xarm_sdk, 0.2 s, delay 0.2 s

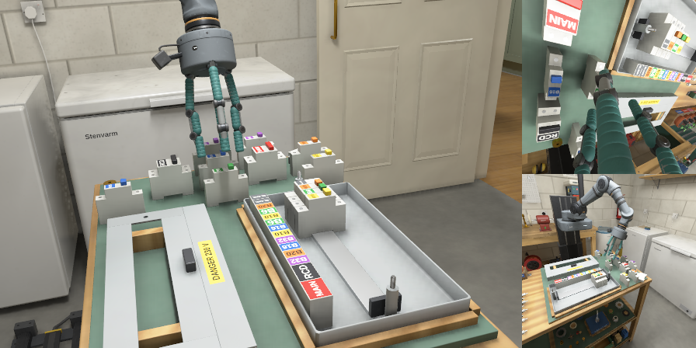R 567 125 123, 1 -42 -91, 87 -45 22, 66. Base. Camera 438 -702 428, 21 89 -40, 97 -25 -5
arm.set_servo_cartesian([566.9, 125.5, 122.8, 166.6, 21.0, 57.7])
arm.set_gripper_position(436)
base.move(0.0, 0.0, 0.0)

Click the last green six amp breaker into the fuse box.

arm.set_servo_cartesian([569.3, 114.8, 97.5, 166.7, 21.0, 57.7])
